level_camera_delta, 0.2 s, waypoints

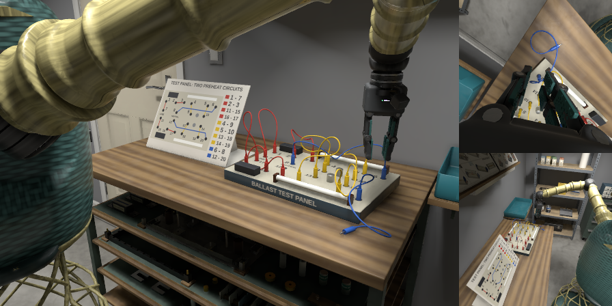R 334 257 756, 1 100 1, -96 1 26, 26. Base. Camera 441, -1 33 95, 100 2 0

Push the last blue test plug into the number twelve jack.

R477520486514428501500 B500500500
